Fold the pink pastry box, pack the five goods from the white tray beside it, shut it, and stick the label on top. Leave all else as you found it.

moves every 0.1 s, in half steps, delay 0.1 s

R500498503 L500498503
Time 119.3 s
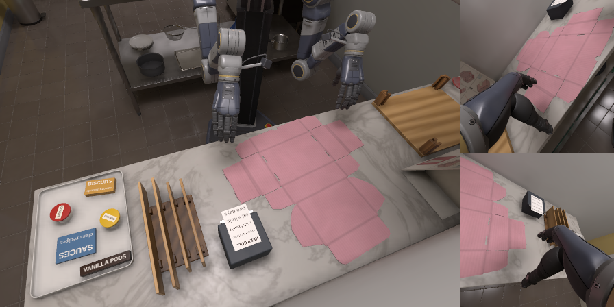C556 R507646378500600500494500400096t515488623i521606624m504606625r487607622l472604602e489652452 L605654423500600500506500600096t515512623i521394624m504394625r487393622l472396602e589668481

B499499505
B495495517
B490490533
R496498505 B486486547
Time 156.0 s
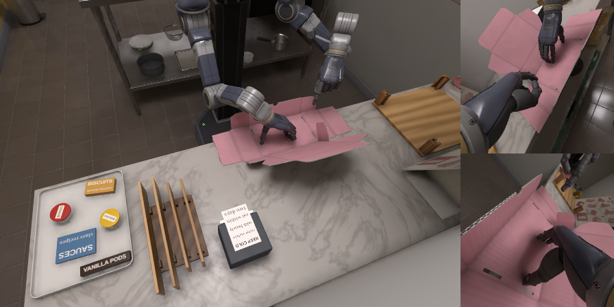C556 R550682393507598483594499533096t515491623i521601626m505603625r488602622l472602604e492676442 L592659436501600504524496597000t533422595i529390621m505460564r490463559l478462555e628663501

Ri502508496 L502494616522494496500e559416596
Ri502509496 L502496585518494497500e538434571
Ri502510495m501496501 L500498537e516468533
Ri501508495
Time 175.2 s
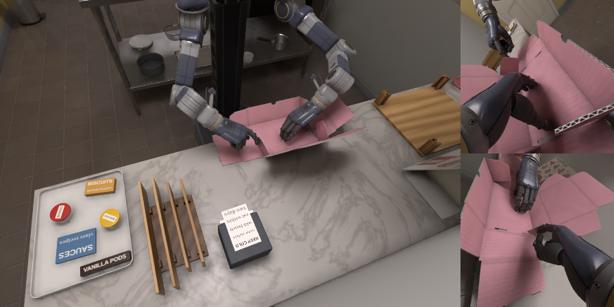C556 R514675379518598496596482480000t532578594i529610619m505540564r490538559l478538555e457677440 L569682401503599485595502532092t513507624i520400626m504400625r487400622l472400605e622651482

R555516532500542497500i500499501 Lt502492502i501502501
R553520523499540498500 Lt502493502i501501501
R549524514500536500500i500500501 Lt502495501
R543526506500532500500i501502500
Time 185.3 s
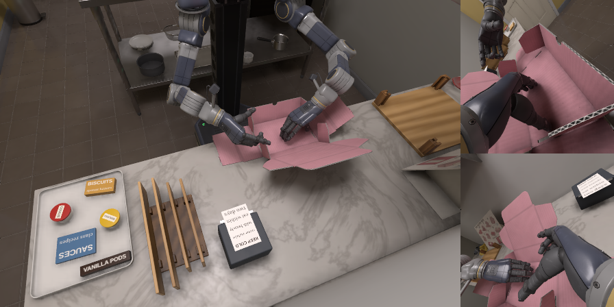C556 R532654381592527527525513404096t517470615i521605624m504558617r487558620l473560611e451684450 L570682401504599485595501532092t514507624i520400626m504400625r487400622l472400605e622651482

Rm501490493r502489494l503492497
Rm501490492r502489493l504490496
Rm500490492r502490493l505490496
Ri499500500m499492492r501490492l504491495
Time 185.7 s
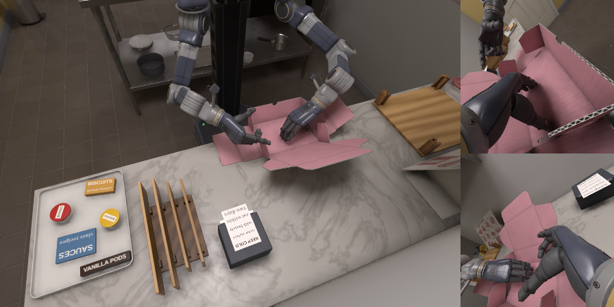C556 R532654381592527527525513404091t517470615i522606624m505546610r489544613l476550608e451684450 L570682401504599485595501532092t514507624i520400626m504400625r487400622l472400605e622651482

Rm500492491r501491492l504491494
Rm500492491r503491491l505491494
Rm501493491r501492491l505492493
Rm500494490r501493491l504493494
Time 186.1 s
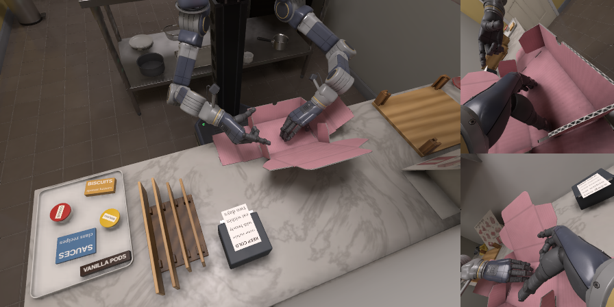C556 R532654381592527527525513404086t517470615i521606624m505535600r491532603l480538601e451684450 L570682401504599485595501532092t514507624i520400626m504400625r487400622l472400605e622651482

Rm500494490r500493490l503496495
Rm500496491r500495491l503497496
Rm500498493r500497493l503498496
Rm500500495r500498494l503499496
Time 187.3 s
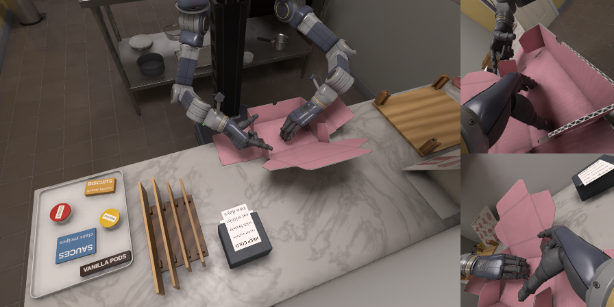C556 R535663383592527527525513404083t517470615i521606624m505530576r492523581l482528585e453689455 L570682401504599485595501532092t514507624i520400626m504400625r487400622l472400605e622651482

R492504523500500500500m500502497r499501496l502500496
R491502526i497499500m500502497r499501496l502500496
R493502527i496498500m500502497r500502497l503500496
R493502527i495498501m500502497r500502497l503500496e494508522
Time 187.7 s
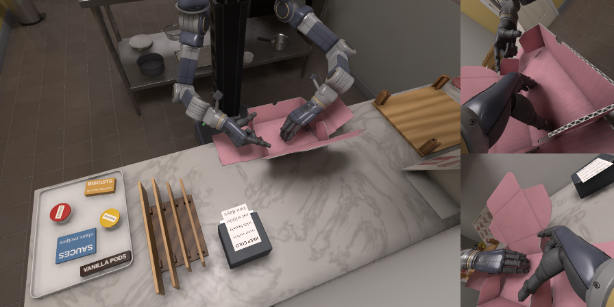C556 R534665386593526527524512404085t517470615i523606624m505533572r492525575l482527581e454691460 L570682401504599485595501532092t513507624i520400626m504400625r487400622l472400605e622651482

R491504529i495495502m500502497r500502497l503500496
R490508527i496494502m500502497r499502497l502500496
R493510525i498494501m500503497r499502497l502501496
R496506515i501497501r499502497
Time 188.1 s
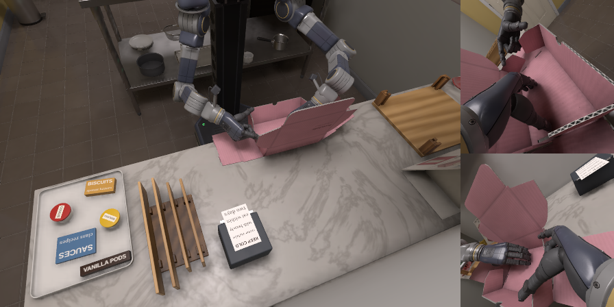C556 R532665393593526526524512404084t517470615i518602625m505536568r492527570l482527576e453694465 L570682401504599485595501532092t513507624i520400626m504400625r487400622l472400605e622651482

Ri504500500m500503497r499502497l502501497
Ri506499501m500503498r499502497l502501496
R500502497i506501500r499502497
Ri504502499r500502497l502501496
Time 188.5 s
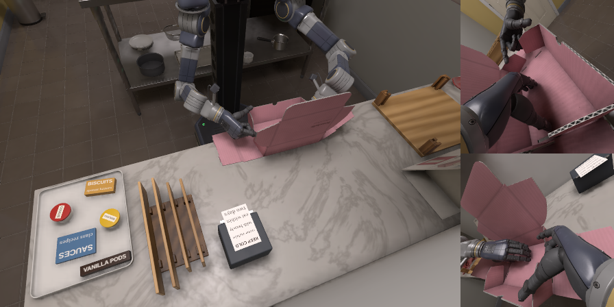C556 R531666395593527527524512404085t517470615i522600626m505539564r491530566l482527572e454695467 L570682401504599485595501532092t513507624i520400626m504400625r487400622l472400605e622651482

Ri499506498r500503498l501501496
R502502499499500498500i497506498r499503498
R502504499496500498500i494508497r499503498l501501497
R500506497493500497500i493508496r499503498l501501497
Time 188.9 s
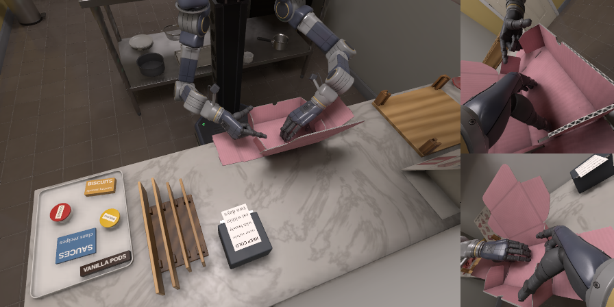C556 R531666395593526527525512404087t517470615i524603625m505541564r491533562l482529568e454695467 L570682401504599485595501532092t513507624i520400626m504400625r487400622l472400605e622651482

R500506497492500499500i496505498r500503498l501502497
R500506497492500499500i501501500r500503498l501502497
R500506497490500497500i503499501l501502497
R500506497493500497500l500502497
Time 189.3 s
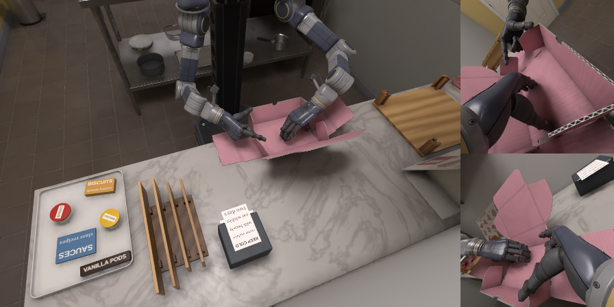C556 R531667395593527525525506403089t517470615i518608623m505541564r491537560l481530564e455696469 L570682401504599485595501532092t513507624i520400626m504400625r487400622l472400605e622651482

Rt499498499l500502497
Rt497498498l500502497
Rl500502497
Rt495497498l500502497
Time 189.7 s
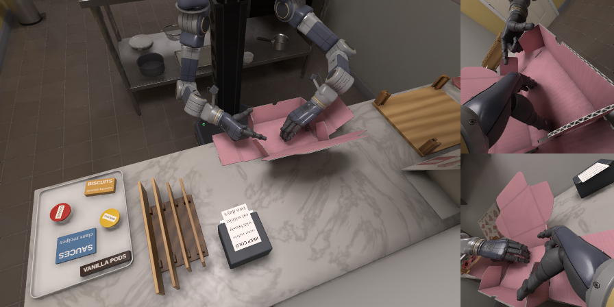C556 R531668395593526525525503403088t520470615i521605625m505541564r491538559l481533561e455696470 L570682401504599485595501532092t513507624i520400626m504400625r487400622l472400605e622651482

Rt496504503l500502497
Rt497507505l500502497
Rl500502497
Rl500502498
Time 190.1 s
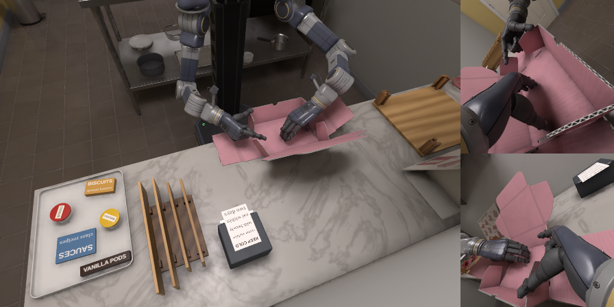C556 R531668395593526525525503403082t520475618i521604625m505541564r491538559l480535557e455696470 L570682401504599485595501532092t513507624i520400626m504400625r487400622l472400605e622651482

Rl500502498
hold
hold
hold
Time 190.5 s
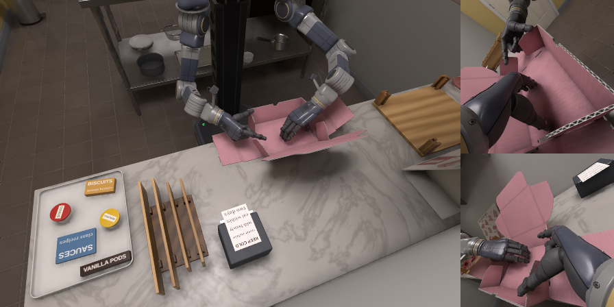C556 R531668395593526525525503403083t520475618i521604625m505541564r491538559l479538554e455696470 L570682401504599485595501532092t513507624i520400626m504400625r487400622l472400605e622651482

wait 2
Rt497498499
hold
Rt497497498
Rt497495497
Rt496495497
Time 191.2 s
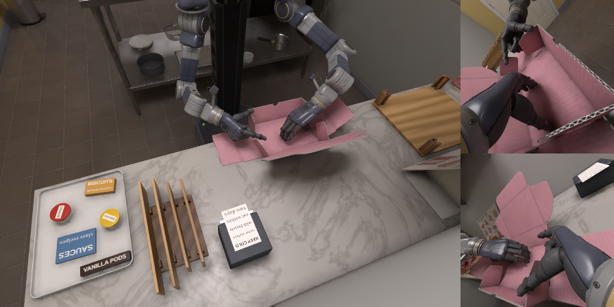C556 R531668395593526525525503403083t520475618i521604625m505541564r491538559l479538554e455696470 L570682401504599485595501532092t513507624i520400626m504400625r487400622l472400605e622651482

Rt496499499
Rt496501501
hold
hold
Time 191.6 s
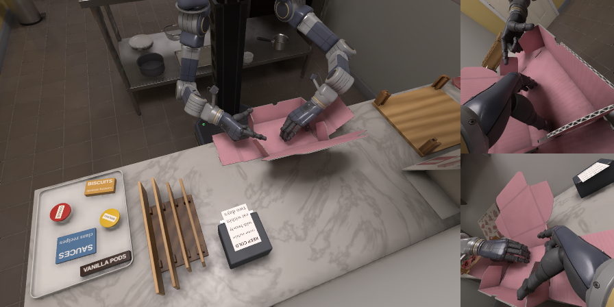C556 R531668395593526525525503403085t520472616i521604625m505541564r491538559l479538554e455696470 L570682401504599485595501532092t513507624i520400626m504400625r487400622l472400605e622651482

R499486496502500496500
R499472491506500491500
R499470481511502485500
R502480472516502481500
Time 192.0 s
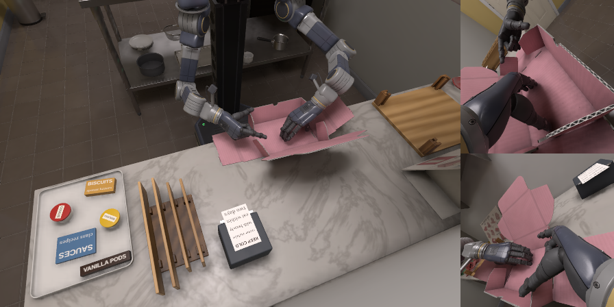C556 R531664394594523525525504403083t517475618i521604625m505541564r491538559l479538554e455695469 L570682401504599485595501532092t513507624i520400626m504400625r487400622l472400605e622651482

R503492463516502481500
R508502460513502483500
R516510471
R524516485503500498500
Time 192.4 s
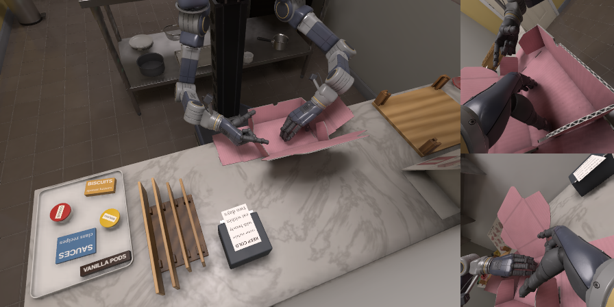C556 R532662386596507526525512404083t516475618i521604625m505541564r491538559l479538554e455694464 L570682401504599485595501532092t513507624i520400626m504400625r487400622l472400605e622651482

R520518498
R513518508
R503512518
R497506524i499503499
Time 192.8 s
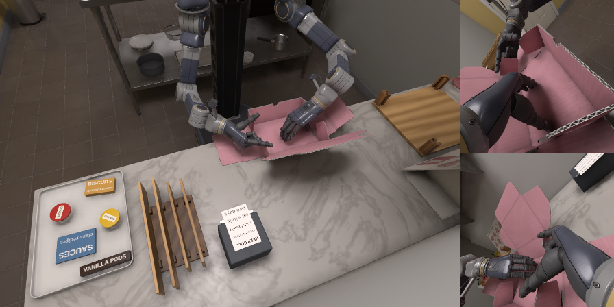C556 R536664386596506526525512404083t516474617i522605625m505541564r491538559l479538554e456694464 L570682401504599485595501532092t513507624i520400626m504400625r487400622l472400605e622651482

R494506526t500498499i498504499
R493508527i496504498
R493508527i495502499
R493508525i495502499
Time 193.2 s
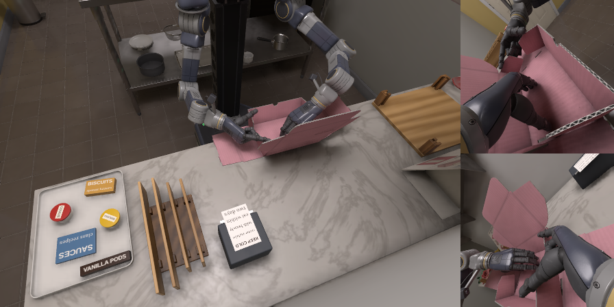C556 R534665392597506525525512404084t517474618i521607624m505541564r491538559l479538554e457696470 L570682401504599485595501532092t513507624i520400626m504400625r487400622l472400605e622651482

R496508515i496502499
Ri498500500
Ri500498501
Ri502497502
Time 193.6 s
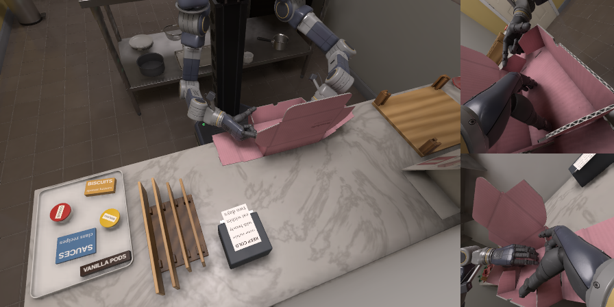C556 R534666395596506526525512404085t517474617i519607623m505541564r491538559l479538554e458698474 L570682401504599485595501532092t513507624i520400626m504400625r487400622l472400605e622651482

R502504499500500500500i504496502
R500506500497500500500i504496502
R500506500496500498500i503498501
R499506498493500497500i500501500
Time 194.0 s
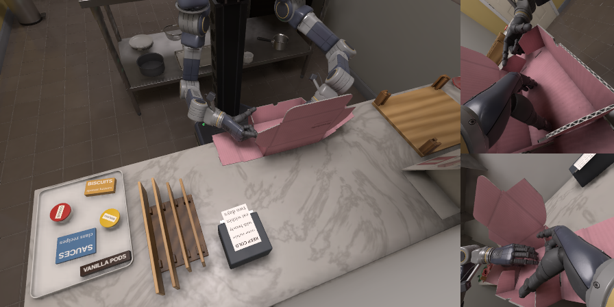C556 R534666395596506526525510404083t517474617i524603625m505541564r491538559l479538554e459698474 L570682401504599485595501532092t513507624i520400626m504400625r487400622l472400605e622651482

R500506500493500497500i496505498
R500506500496500498500i493506497
Rt498499499i493506497
R500504497i493506497
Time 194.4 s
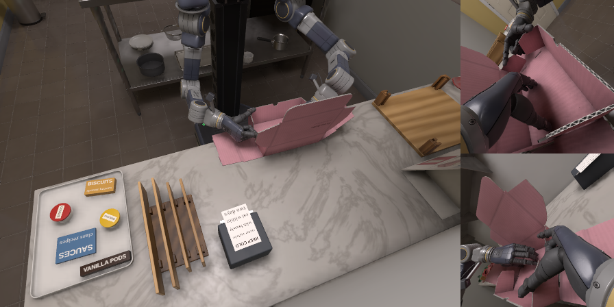C556 R533667395597505525525506403084t518474617i521604625m505541564r491538559l479538554e459698476 L570682401504599485595501532092t513507624i520400626m504400625r487400622l472400605e622651482

hold
Rt498502501i498506497m501499499
Rt499508504i501506497
Ri504506498
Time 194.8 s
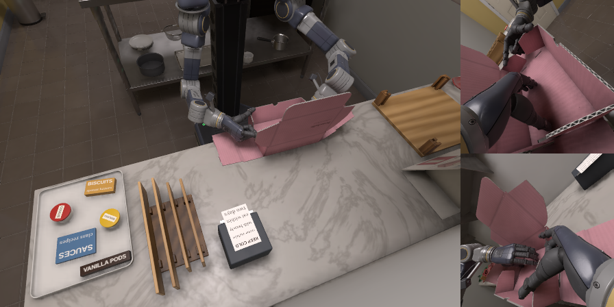C556 R533666396597506525525505403085t518473617i518606624m506540564r491538559l479538554e459698475 L570682401504599485595501532092t513507624i520400626m504400625r487400622l472400605e622651482

Ri507506498
Ri507505498m499500501
Ri503499500m499501501
Ri497494502
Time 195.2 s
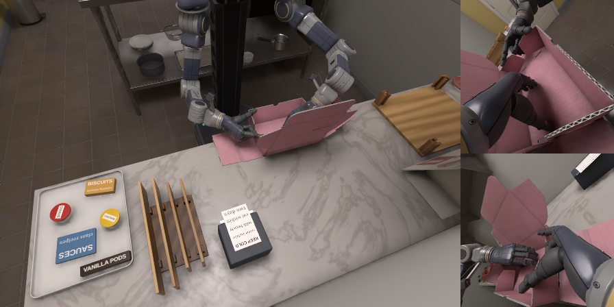C556 R533667395597505525525506403081t519479620i526611622m506540563r491538559l479538554e459698475 L570682401504599485595501532092t513507624i520400626m504400625r487400622l472400605e622651482

hold
hold
hold
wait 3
R502504499501500502500
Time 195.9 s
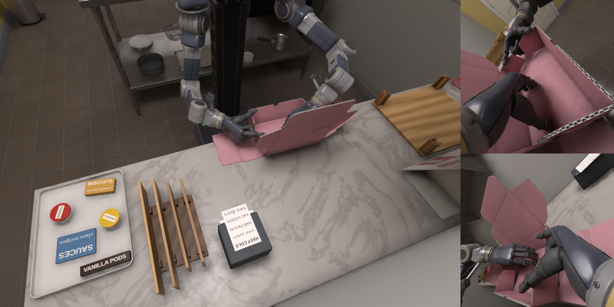C556 R533667395597505525525506403076t519480620i523601626m505540564r491538559l479538554e459698475 L570682401504599485595501532092t513507624i520400626m504400625r487400622l472400605e622651482

hold
R500506500503500500500i498505498
Ri495506498
Ri493506497
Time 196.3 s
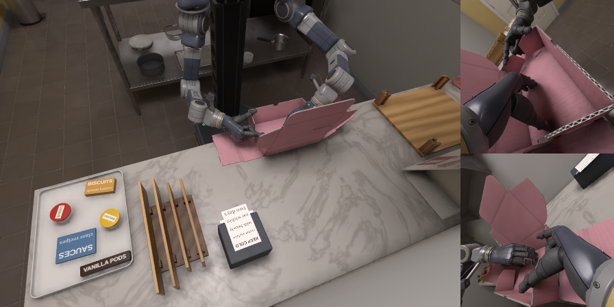C556 R533667396597506525525507403076t519480620i523601626m505540564r491538559l479538554e459698476 L570682401504599485595501532092t513507624i520400626m504400625r487400622l472400605e622651482

R500506497503500500500i493506497m501499500
Rt498502501i493506497
Rt498503501
R502510496504500502500t499503501i497506497
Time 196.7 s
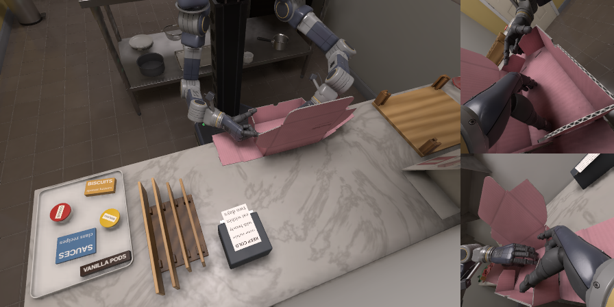C556 R533666396597506525525506403075t517481621i519602625m506540564r491538559l479538554e459698476 L570682401504599485595501532092t513507624i519400626m504400625r487400622l472400605e622651482

R502510496506500501500
hold
hold
hold
Rt497502501i504506498m499501500
